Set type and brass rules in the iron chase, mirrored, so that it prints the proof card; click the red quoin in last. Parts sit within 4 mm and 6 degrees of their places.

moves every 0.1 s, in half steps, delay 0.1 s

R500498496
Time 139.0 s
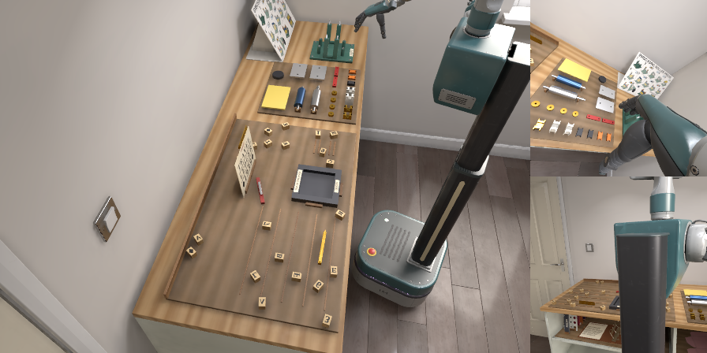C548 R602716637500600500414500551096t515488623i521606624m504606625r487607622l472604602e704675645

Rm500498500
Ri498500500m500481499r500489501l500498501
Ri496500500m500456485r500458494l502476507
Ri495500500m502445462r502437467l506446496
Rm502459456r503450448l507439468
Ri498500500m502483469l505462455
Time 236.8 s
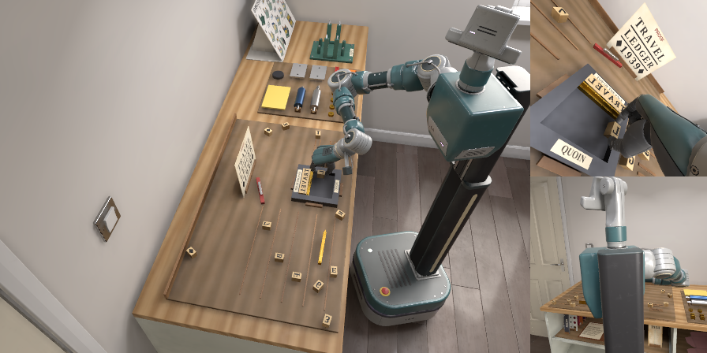C548 R545780504504598519402499522015t515526625i515568625m507544566r490542559l478541554e570735572

Rt500496500i500503500
Rm500500503r500500502l500499502
Rm500500505r500499505l500498503
Rm500500506l500499504
Rr500499503l501499503
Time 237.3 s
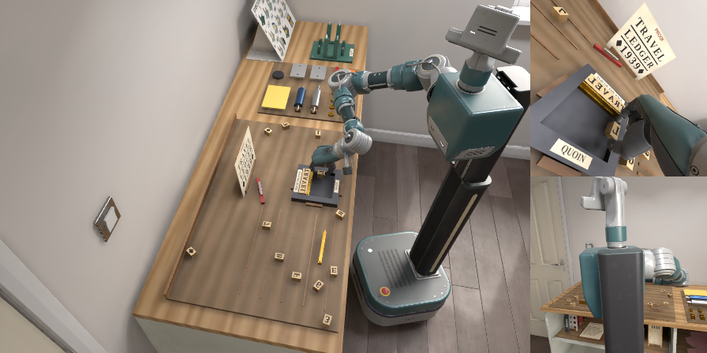C548 R545780504504598519402499522021t515522625i515571626m507543570r490541562l478540556e570735572

Rr500500502
Rm500500502r500500502l500500501
Rt500501500l500500501
hold
R502498498
R502490498
R502478502500500498500
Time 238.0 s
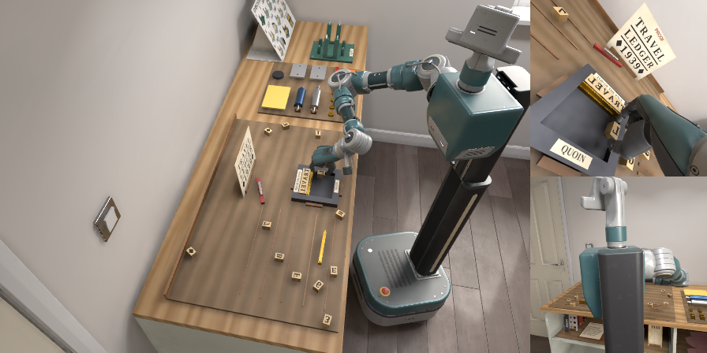C548 R545780504504598519402499522020t515523625i515571626m507543574r490541566l478539559e570735572

R493462518496496494500
R482452541495492486500t500498500i500502500
R466458578491484476500e539436596
R453470604489478471500e563428615
R446480622487472473500e581430612
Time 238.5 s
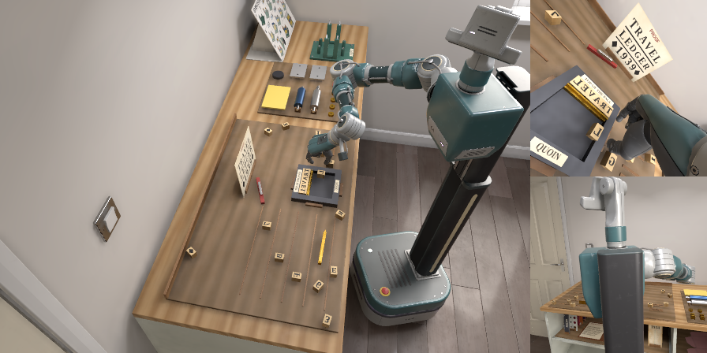C548 R539770518517597515402516511022t515521625i515573626m507543574r490541566l478539559e577723589

R446486624489470479500e584440594
R448494626490468490500
R448498626490466500500
R450504626488464509500
R452508624485466517500
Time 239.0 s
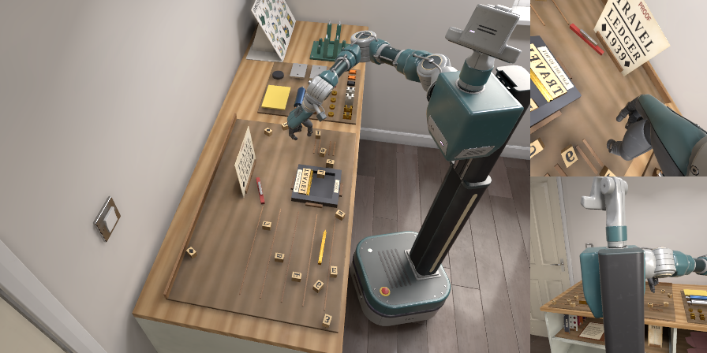C548 R525769551521597511405523481023t515521625i515573626m507543574r490541566l478539559e598710608

R458516616483468523500
R463520602483472525500
R472526577487478523500
R482528549491486518500
R493520522496494510500
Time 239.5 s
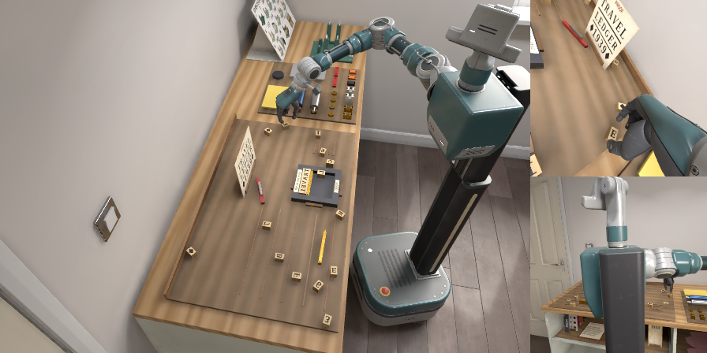C548 R515774573503600502409503459023t515521625i515573626m507543574r490541566l478539559e610705614

hold
hold
hold
hold
hold
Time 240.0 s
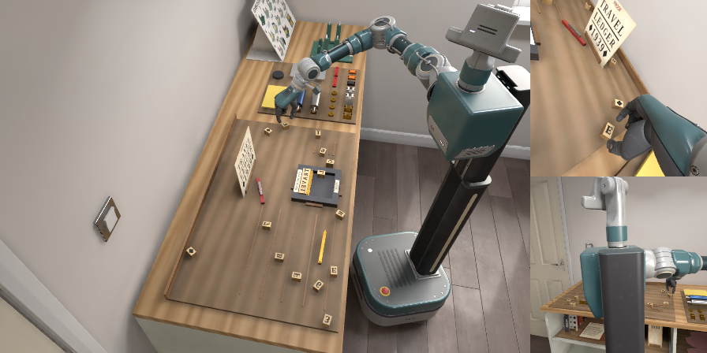C548 R515776575500600500409500458023t515521625i515573626m507543574r490541566l478539559e610705614

hold
R502498496
R502498494
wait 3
R502508492500498502500
R505520488
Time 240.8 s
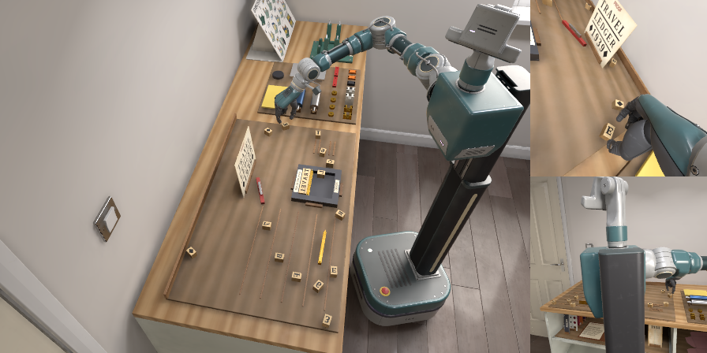C548 R514776574500600500409500458023t515521625i515573626m507543574r490541566l478539559e610705614

R505526488
R504524494t501505500i500497500
R504514498t501507500i500494500
hold
R502498498t500505500i500494500
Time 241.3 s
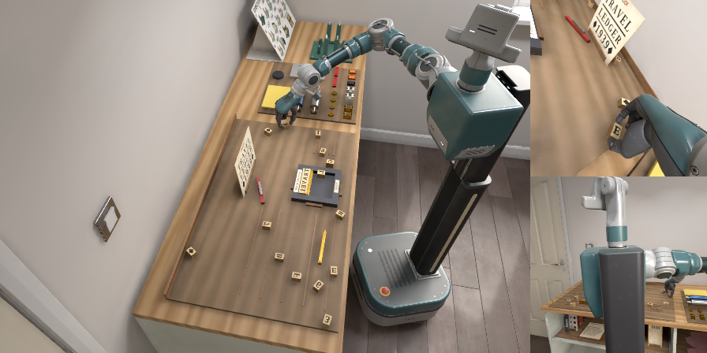C548 R515781573499600500410500457015t515526625i515569626m507543574r490541566l478539559e609707613

Rt500503499i500497499
Rt500506498i501494498m500500498r500500498l501500498
R502496496m500500497r500500497
R502488496t500506499i500494499m500500497l501500497
R502476496m500500497r500500497
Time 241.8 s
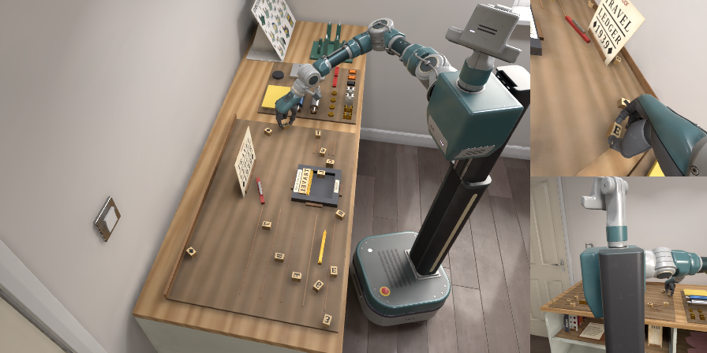C548 R515780573499600500410499457013t515528624i515567625m507544571r490540563l479539557e609706614

R504454492502496500500m500500497r500500497l500500498
R509440484502486500500m500500497l500501498
R518444461500462500500
R527460435498440500500m500500498r500501498l500501499
R530476421500428500500
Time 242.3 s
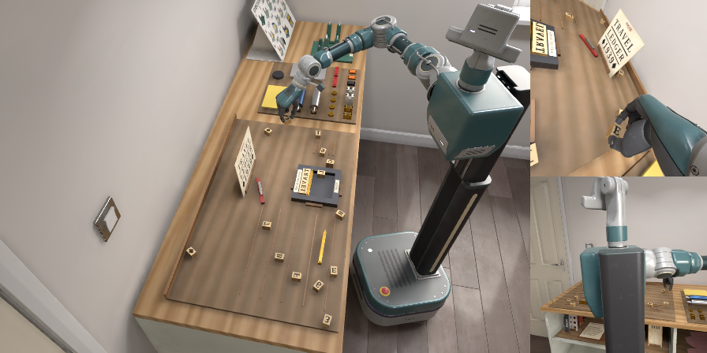C548 R519768564499600500427499432013t515528625i515567625m507544567r490541560l479540554e610704614

R532482419500424500500
R532488419500422500500e461516484
R534490422498424500500e451520478
R532492421498424500500
R534494422500424500500
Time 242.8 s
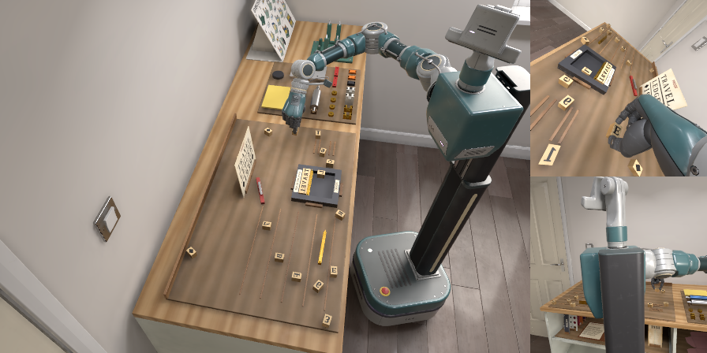C548 R526766546499600500479499402013t515528625i515567625m507544567r490541559l479540554e599710609

R534496422500424500500
R532496421500424500500
R532498421500424500500
R534500422500424500500
R534502422500426498500e431520435
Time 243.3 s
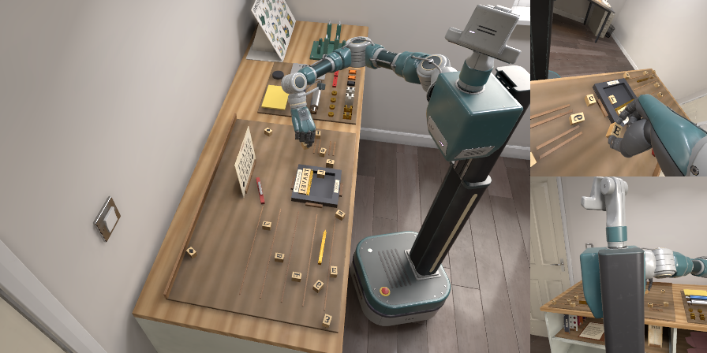C548 R534765524499600499552499414013t515528625i515567625m507544567r490541559l479540554e583718597

R532502421500426498500e431514429
R532504421500424500500
R532506421500426500500
R532510425500430500500
R527512435500438500500
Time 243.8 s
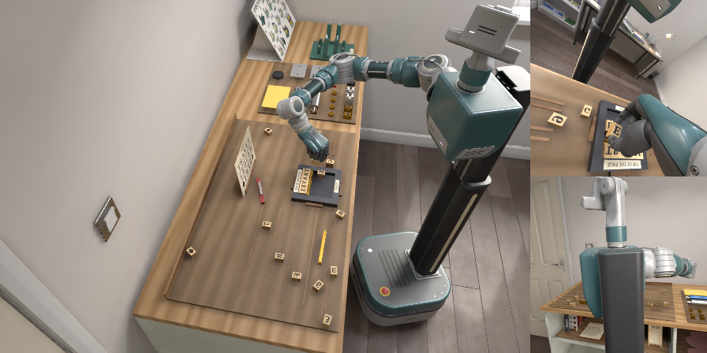C548 R541767506500600499591499458013t515528625i515567625m507544567r490541559l479540554e566722577

R520520455500456500500
R513526473500474500500
R509520488
R504508496
hold
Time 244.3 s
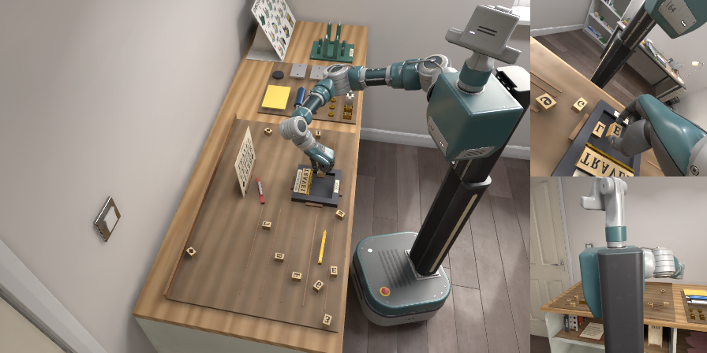C548 R544772499501600499598499479013t515528625i515567625m507544567r490541559l479540554e563725568

hold
hold
R500506498504498502500
R500512498506498504500
R500520498
R502526498
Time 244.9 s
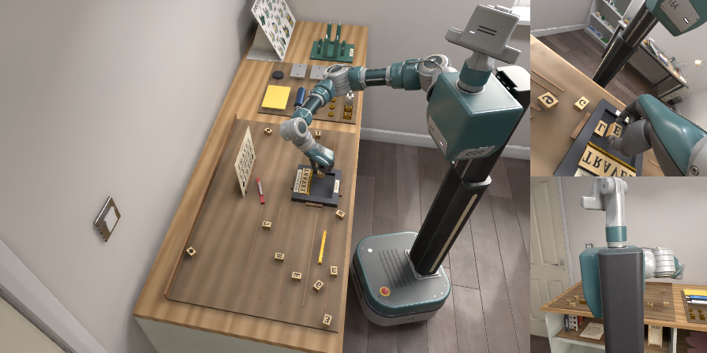C548 R544773499499600501598501480013t515528625i515567625m507544567r490541559l479540554e563725567

R504530500502500500500e500506496
R504528500
R502518500
R504510504
hold
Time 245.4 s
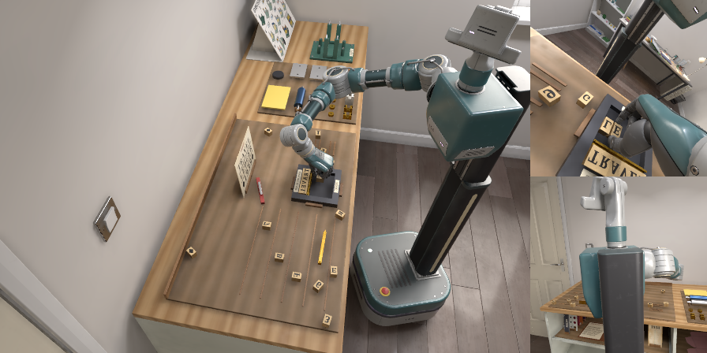C548 R544780500499600502598501480013t515528625i515567625m507544567r490541559l479540554e563727567

R504500502t500505499i501496499
Rt500502500i500499500
Rt500499500i500501500
Rt500499500i500501500
Rt500498500i500502500
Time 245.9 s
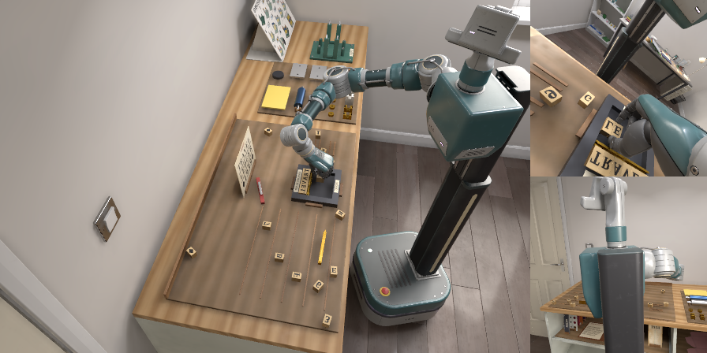C548 R544780500499600502598501480014t515527625i515568625m507544567r490541559l479540554e563727567

Rt500498500i500503500
Rt501497500i500503500
Rt500497500m500500503r500500502l500500502
Rm500500505
Rm499500506
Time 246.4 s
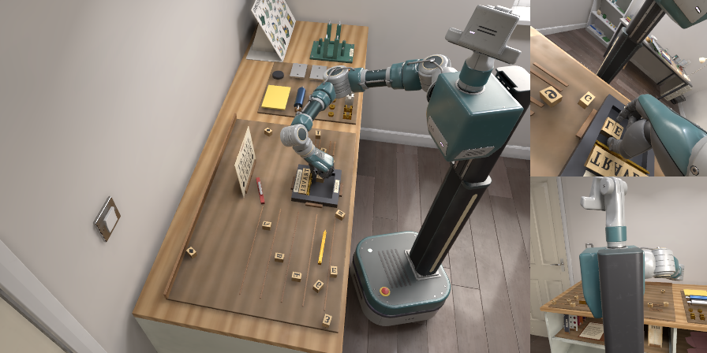C548 R544780500499600502598501480020t515523625i515571625m507543570r490541561l478540555e563727567

Rr500500502l500500502
hold
Rm500500501r500500502l500500502
Rr500500502
hold
R502496500r500499502l501499501
R502478500
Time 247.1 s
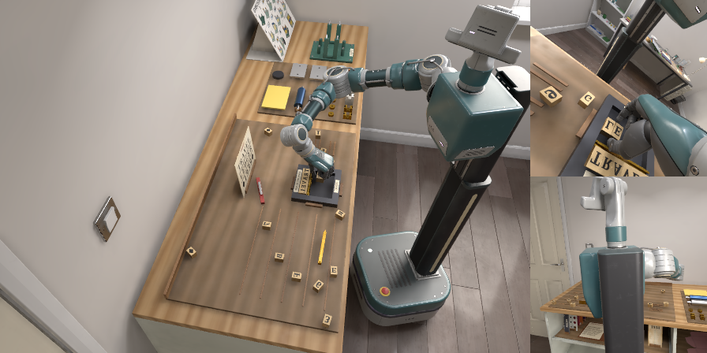C548 R544780501499600502598501480020t515523625i515572625m506543573r490541565l478540558e563727567

R502460498
R502452498
R502458498
R502474498
Rl500500501
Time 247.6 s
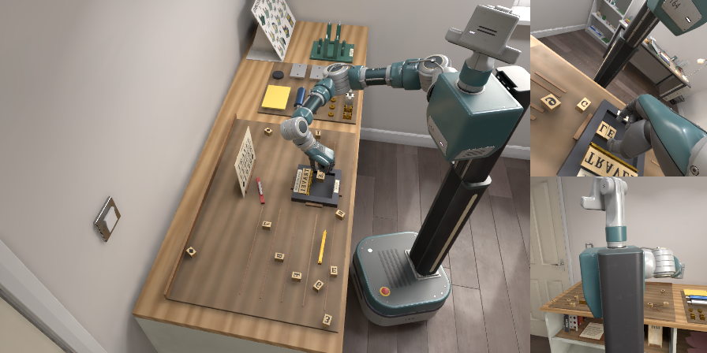C548 R544770500499600502598502480020t515523625i515572625m506543573r490540565l479539559e562723568

Rr500500501
hold
hold
hold
R502500500
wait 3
B500500504
B499501515
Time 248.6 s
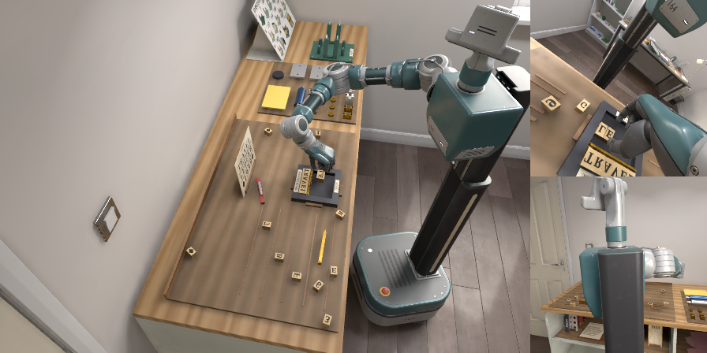C548 R544770501499600502598501480020t515523625i515572625m506543573r490540566l479539560e562724568

B499502531
B498502547
B498502560
R502500498 B497503569
B497503573
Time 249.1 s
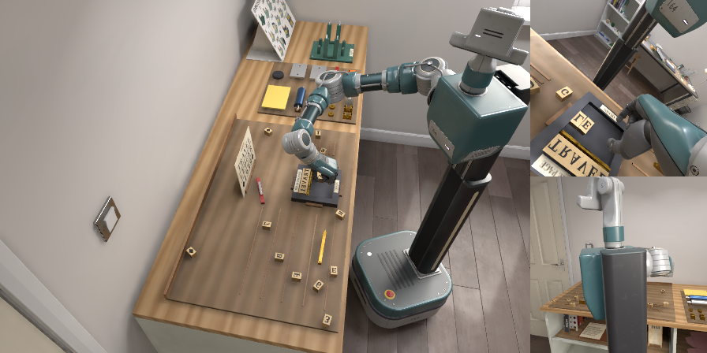C548 R545771480499600502600501497020t515523625i515572625m506543573r490540566l479539560e552724550

B497503574
B497503571
B497503563
B497503552
B498502538
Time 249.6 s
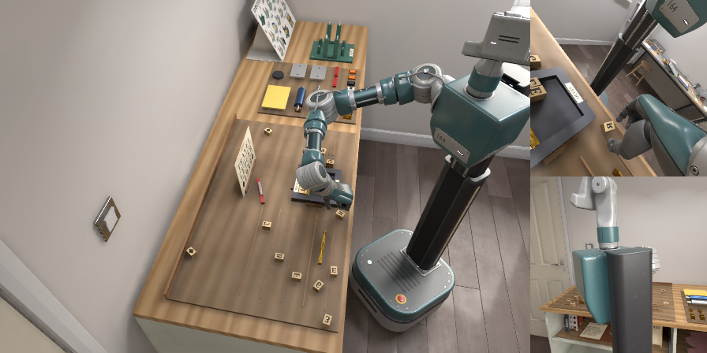C548 R555771452498600501597501522020t515523625i515572625m506543573r490540566l479539560e544724523

Rm500500501 B499501522
hold
hold
hold
hold
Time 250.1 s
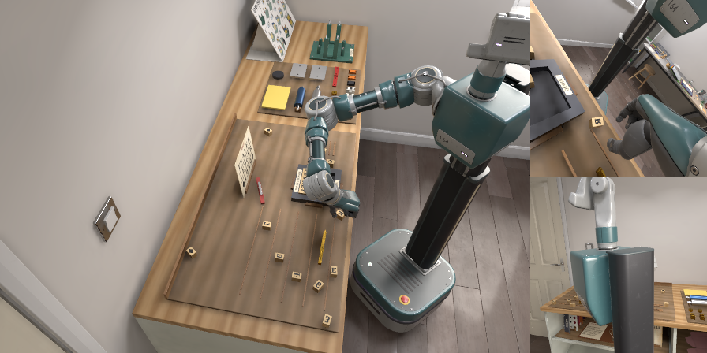C548 R556771450498600501597501525020t515523625i515572625m506543574r490540566l479539560e543724519

hold
hold
hold
R498476504500504500500t500498500i500501500
R489450512500512500500
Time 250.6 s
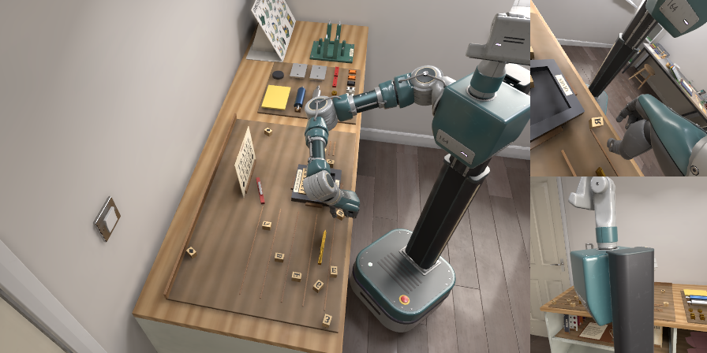C548 R555769450499600501597501524020t515522625i515572626m506543574r490540566l479539560e543723519

R471432529502530500500
R452430546504546500500
R439438559504558500500
R433448563504562500500
R431458565506564500500e510468581
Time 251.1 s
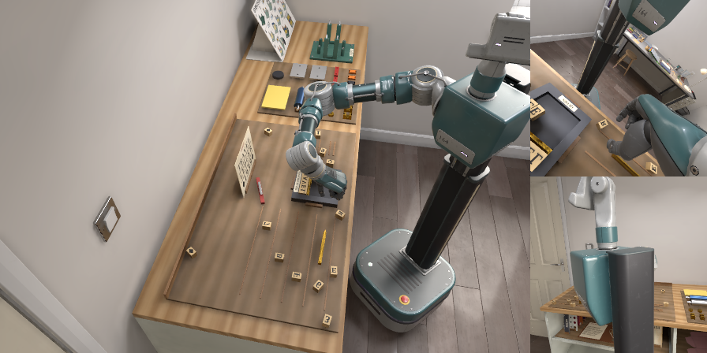C548 R543753462500600504599501484022t515521625i515573626m506543574r490540566l479539560e543716536

R429464565506566498500e516470581
R429470565504566498500e520474577
R429474567504566498500
R429478567504566498500
R429480567504568496500
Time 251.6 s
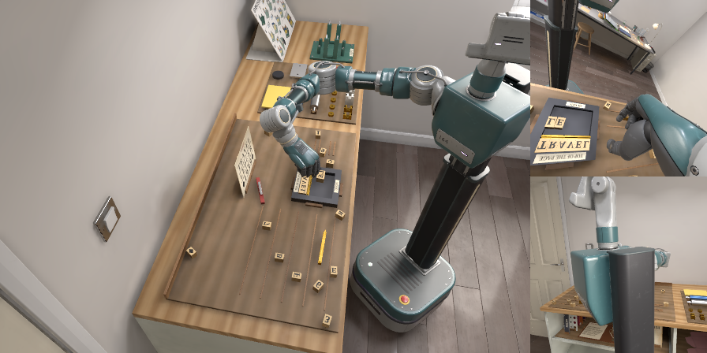C548 R524746479506600507573501431022t515521625i515573626m506543574r490540566l479539560e548709555

R429482567502568496500
R429482567502568498500
R429484569502568498500
R429484569502566496500
R427484569500566496500
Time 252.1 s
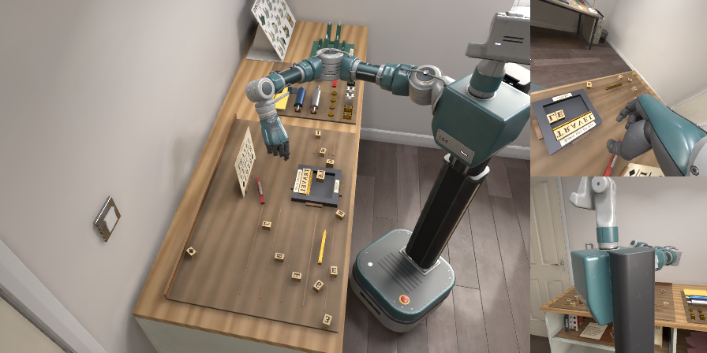C548 R505742497513599503520500402022t515521625i515573626m506543574r490540566l479539560e554705567

R427486569500568498500e521482531
R429486569500568498500e519484527
R431486569500568496500e515486521
R431488569498568496500
R429486569498568498500
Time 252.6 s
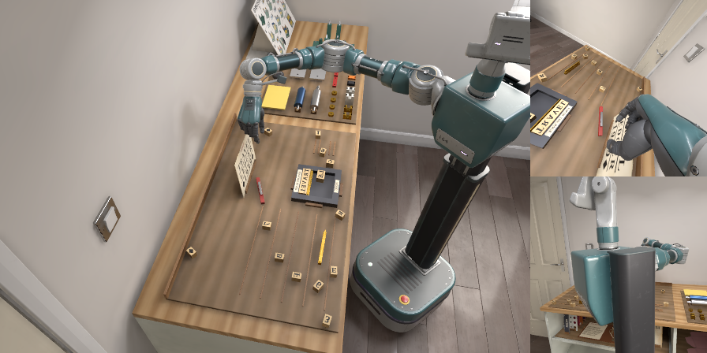C548 R485738515516598493460500408022t515521625i515573626m506543574r490540566l479539560e559702573

R429484571498566498500
R433488567498564498500
R450516550500550500500
R468550533500534500500
R487594513500516500500
